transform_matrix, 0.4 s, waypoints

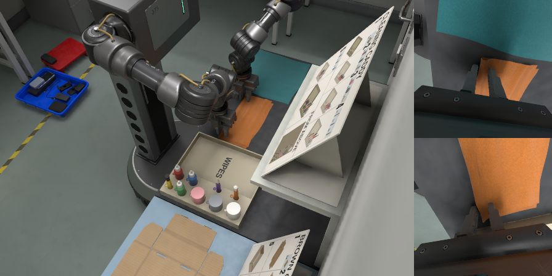R 391 -103 13, 6 0 -100, 99 9 6, 22. L 376 91 14, 6 0 -100, 99 8 6, 22. Base. Camera 947 -884 1253, -38 47 -80, 83 55 -8
right matrix: -0.086 0.994 0.059 0.391 0.996 0.086 0.001 -0.103 -0.004 0.059 -0.998 0.013; gripper: 0.022
left matrix: -0.082 0.995 0.059 0.376 0.997 0.082 0.002 0.091 -0.003 0.059 -0.998 0.014; gripper: 0.022
base: 0.000 0.000 0.000

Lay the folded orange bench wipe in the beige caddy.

right matrix: -0.084 0.995 0.059 0.396 0.996 0.084 0.002 -0.103 -0.003 0.059 -0.998 0.013; gripper: 0.013
left matrix: -0.083 0.995 0.059 0.381 0.997 0.083 0.001 0.092 -0.004 0.059 -0.998 0.012; gripper: 0.013
